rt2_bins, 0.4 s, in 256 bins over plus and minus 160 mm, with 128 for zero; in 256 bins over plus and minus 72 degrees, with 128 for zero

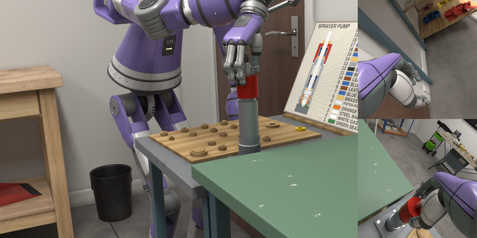R 648 -248 972, 1 0 -100, 16 -99 0, 39, tips 12 19 124, 24 73 125, 6 73 125, -10 42 56. L 197 277 435, 0 0 -100, -100 1 0, 34, tips 15 -22 124, 21 -72 125, 4 -71 126, -12 -72 122. Base. Camera 1365 -990 1121, -78 59 -22, 62 78 -7

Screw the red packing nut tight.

0 128 128 128 128 128 106 189 129 128 128 128 128 128 128 128 128 128 129 127 128 128 128 128 128 128 164 128 128 128 128 128 128 128 128 128 128 128 128 128 128 128
